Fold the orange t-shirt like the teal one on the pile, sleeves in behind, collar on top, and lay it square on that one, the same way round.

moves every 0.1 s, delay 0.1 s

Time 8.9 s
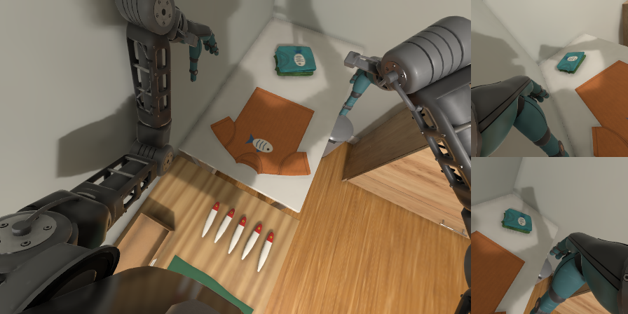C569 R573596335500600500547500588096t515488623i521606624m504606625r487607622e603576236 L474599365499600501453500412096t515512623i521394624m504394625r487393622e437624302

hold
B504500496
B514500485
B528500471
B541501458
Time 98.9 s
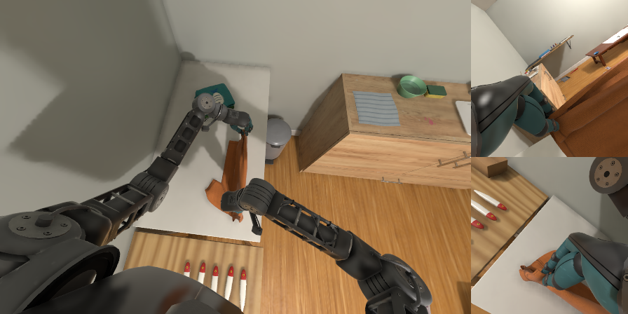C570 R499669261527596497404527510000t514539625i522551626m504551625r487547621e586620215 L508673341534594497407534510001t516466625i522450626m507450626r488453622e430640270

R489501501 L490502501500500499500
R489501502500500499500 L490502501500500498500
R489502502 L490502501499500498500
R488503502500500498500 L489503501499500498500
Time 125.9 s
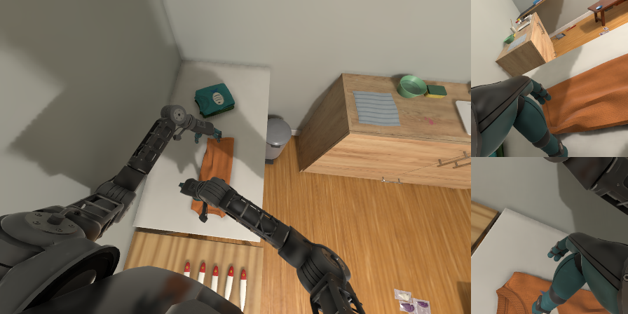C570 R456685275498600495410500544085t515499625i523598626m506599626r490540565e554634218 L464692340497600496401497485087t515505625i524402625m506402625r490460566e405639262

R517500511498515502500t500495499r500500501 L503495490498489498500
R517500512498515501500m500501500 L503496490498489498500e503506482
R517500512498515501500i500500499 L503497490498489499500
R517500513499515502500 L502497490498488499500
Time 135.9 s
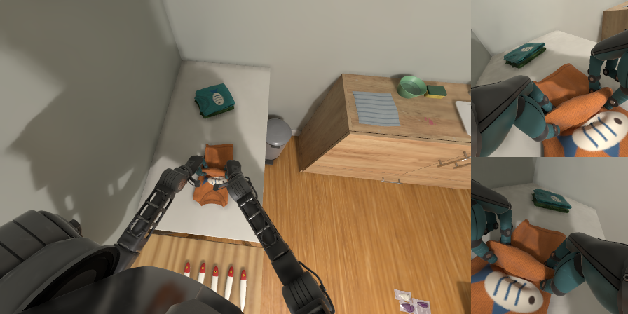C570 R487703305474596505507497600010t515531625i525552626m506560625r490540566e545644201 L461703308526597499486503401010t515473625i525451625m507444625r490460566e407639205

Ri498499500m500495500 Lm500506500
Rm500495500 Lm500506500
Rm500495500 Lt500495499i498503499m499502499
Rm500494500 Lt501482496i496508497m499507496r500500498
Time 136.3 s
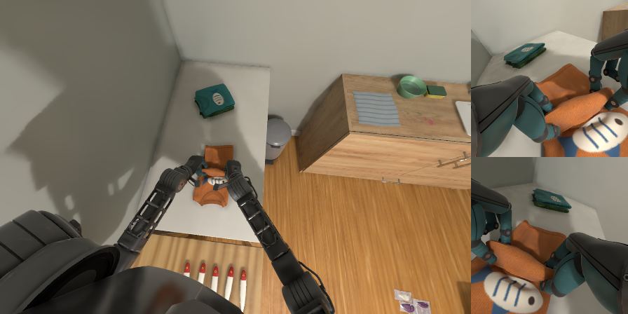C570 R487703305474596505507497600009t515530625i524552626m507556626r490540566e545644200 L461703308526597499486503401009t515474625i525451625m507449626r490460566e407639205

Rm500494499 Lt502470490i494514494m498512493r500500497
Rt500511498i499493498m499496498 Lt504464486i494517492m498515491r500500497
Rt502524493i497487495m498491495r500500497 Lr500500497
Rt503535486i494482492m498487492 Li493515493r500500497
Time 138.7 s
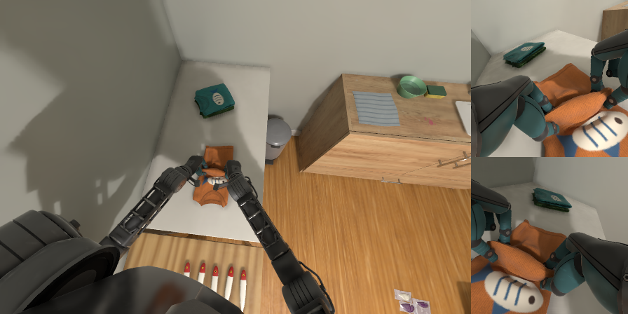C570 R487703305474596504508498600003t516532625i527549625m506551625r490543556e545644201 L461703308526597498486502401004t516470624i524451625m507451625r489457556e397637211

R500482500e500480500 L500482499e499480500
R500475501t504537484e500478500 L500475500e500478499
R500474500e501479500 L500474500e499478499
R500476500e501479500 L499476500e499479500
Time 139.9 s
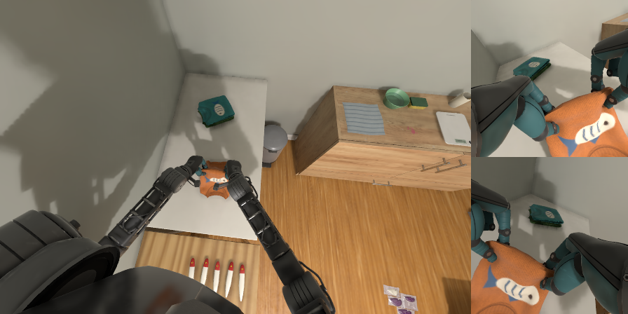C569 R490704308474597504508498600003t516532625i527549625m506551626r490543556e547645205 L463704312526597498486501401004t515470624i524451625m507451625r489457556e398638215

hold
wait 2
L500499500
hold
hold
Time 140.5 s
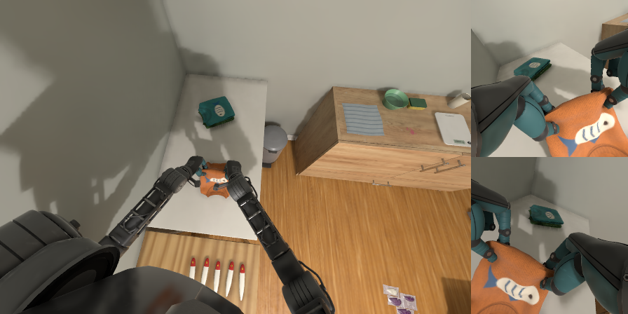C569 R490706308474597504508498600003t516532625i527549625m506551626r490543556e547645205 L463706312526597498486502401004t515470624i524451625m507451625r489457556e399638215

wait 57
R500499500 L500499500
R500494500e500494500 L500494500e500494500
R500487500e500486500 L500487500e500486500
R500479500e500480500 L500479500e500480500
R500474500e501479500 L499474500e499478500
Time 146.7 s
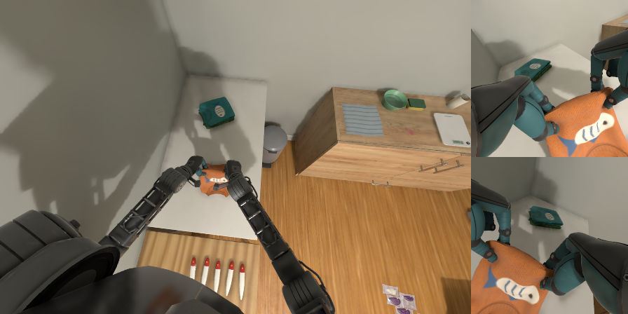C569 R487702309474596504509498600003t516532625i527549625m506551626r490543556e544642205 L461702313526597497484502401004t515470624i524451625m507451625r489457556e395635217

R500474500e501479500 L499474500e499478500
R499478500e500479500 L499478500e500479500
R499480500e499479500 L498480500e500479500
R499480500e500479500 L498480500e500479500
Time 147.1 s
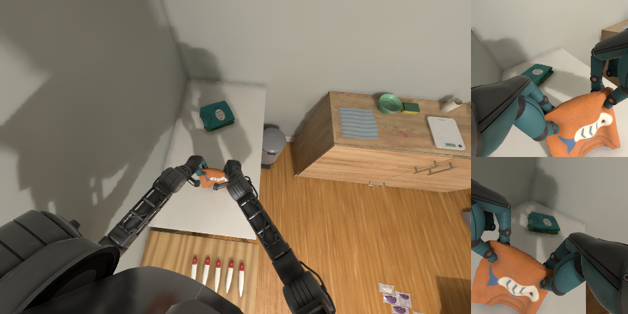C569 R489701311474597504507498600003t516532625i527549625m506551626r490543556e547643208 L463701314526597498486502401004t515470624i524451625m507451625r489457556e398636217

R499480500e500479500 L499480500e500479501
R499482500e499479500 L499482500e500480501
R499487500e499480501 L499487500e501481501
R499494500 L499494500
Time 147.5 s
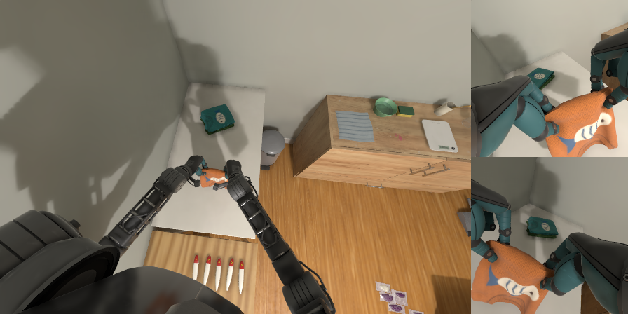C569 R486701308474597504508498600003t516532625i527549625m506551626r490543556e543642204 L460701312526597498485502401004t515470624i524451625m507451625r489457556e394635216

hold
hold
hold
hold
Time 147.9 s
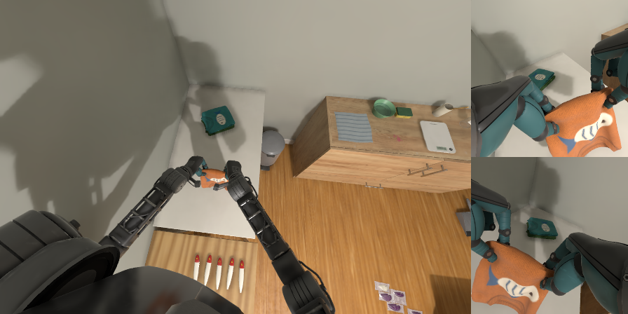C569 R487704307474597504508498600003t516532625i527549625m506551626r490543556e544643203 L460704310526597498485501401004t515470624i524451625m507451625r489457556e396636214

hold
hold
hold
hold
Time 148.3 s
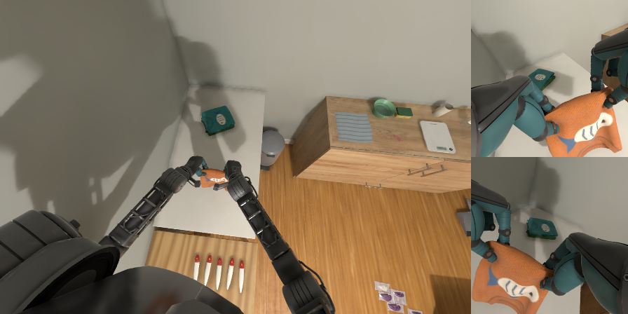C569 R487704307474597504508498600003t516532625i527549625m506551626r490543556e544643203 L460704310526597498485502401004t515470624i524451625m507451625r489457556e396636214

hold
hold
hold
hold
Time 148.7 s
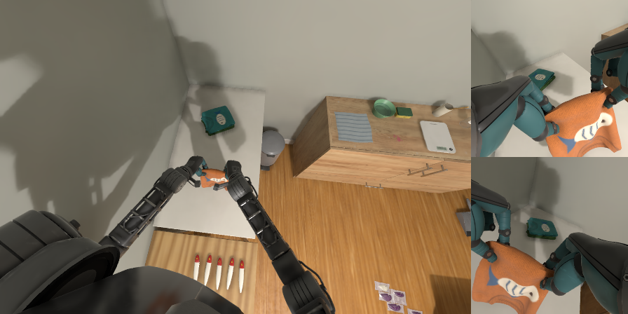C569 R487704307474597504508498600003t516532625i527549625m506551626r490543556e544643203 L460704310526597498485502401004t515470624i524451625m507451625r489457556e396636214

hold
hold
hold
hold
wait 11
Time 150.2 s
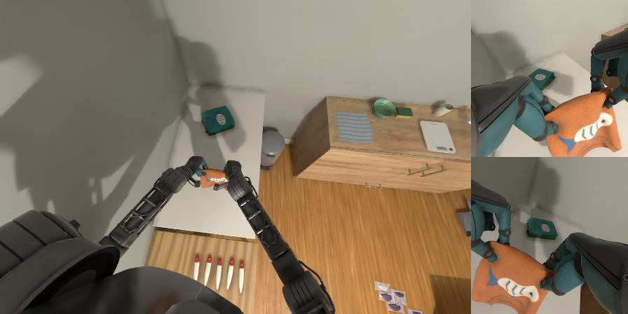C569 R487704307474597504508498600003t516532625i527549625m506551626r490543556e544643203 L460704310526597498485502401004t515470624i524451625m507451625r489457556e396636214

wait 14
B501500498
B505502491
B513506477
B522509462
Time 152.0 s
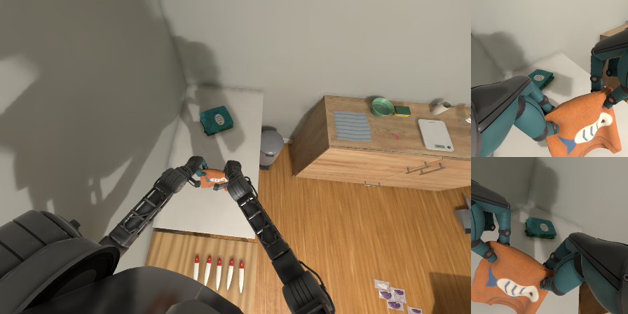C569 R488703310474597503507498600003t516532625i527549625m506551626r490543556e546642208 L461703313526597498486501401004t515470624i524451625m507451625r489457556e398635217

B530513450
B536517440
L499499501 B539521432
B540524428
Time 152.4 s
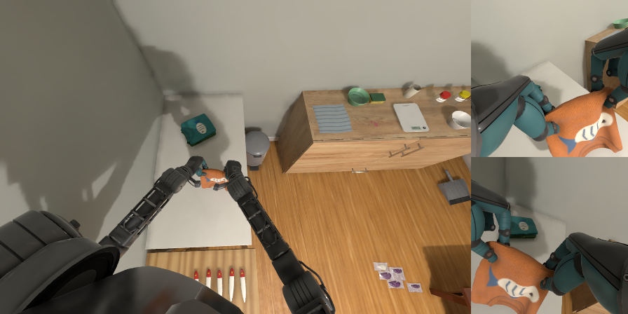C569 R492708314474596504511498599003t515532625i527549625m506551626r490543556e547647208 L466708318526597497483502402004t516470624i524451625m507451625r489457556e398640219

B540526427
B538528429
Lt503464485 B533528433
B527525441
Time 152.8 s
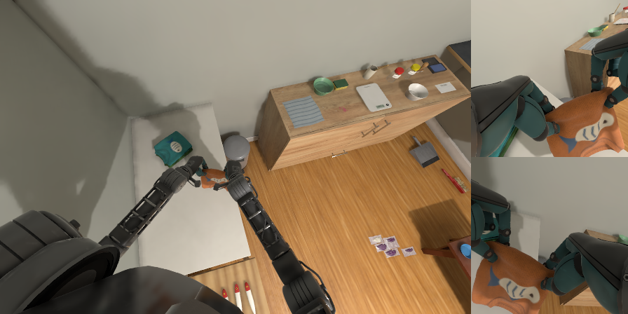C569 R492704311474596504509498600003t514532625i526548625m506551626r490543556e549643206 L465704315526597497484502401004t517471625i524451625m507451625r489457556e400636214

B521521452
B515516465
Rm498483490 B508510479
hold
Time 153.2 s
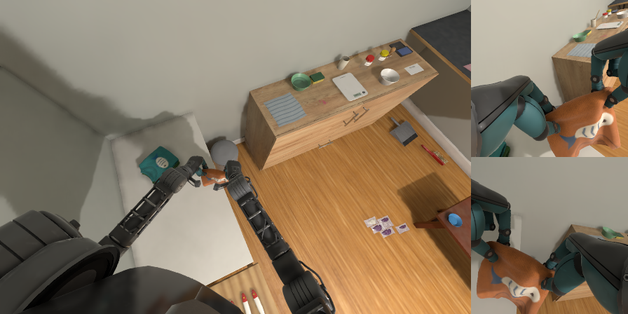C569 R490701311474596504509498600003t514532625i526548625m506551626r490543556e547641206 L463701314526597497484502401004t517470625i524451625m507451625r489457556e398634217

hold
hold
hold
hold
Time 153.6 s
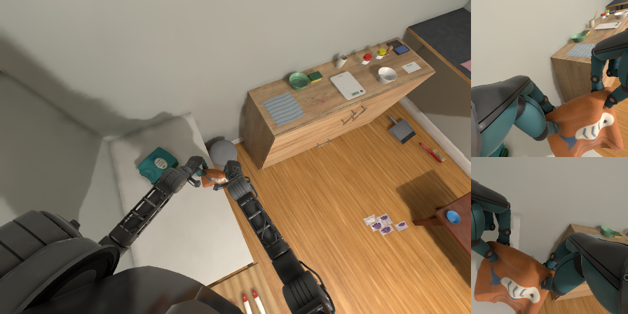C569 R489702310474597504508498600003t514532625i526548625m507551626r490543556e546641206 L463701313526597498485501401004t517470625i524451625m507451625r489457556e398634217

hold
hold
hold
hold
